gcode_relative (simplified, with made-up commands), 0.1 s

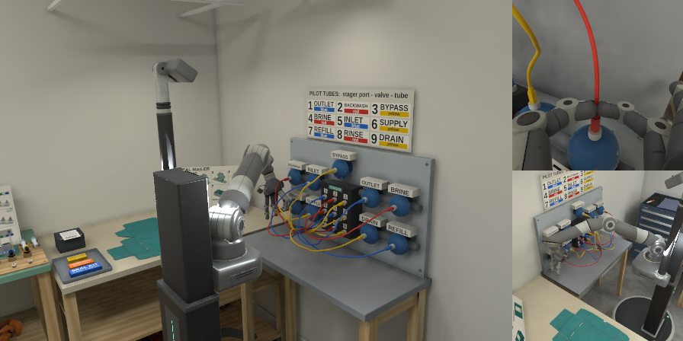R 621 375 125, 8 -43 -90, 0 90 -44, 0, tips 0 -13 157, 30 106 170, 0 9 160, -30 106 171. Base. Camera -610 -1156 810, 56 80 -23, 81 -58 -4

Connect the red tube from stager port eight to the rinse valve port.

G91 G1 X-0.5 Y0.6 Z-0.2 A0.0 B0.0 C0.0 S16.7
M100 (thumb) 0.0 -1.1 -0.1
M100 (index) 0.0 3.3 -2.9
M100 (middle) 0.0 1.8 0.5
M100 (ring) 0.0 4.5 -3.3
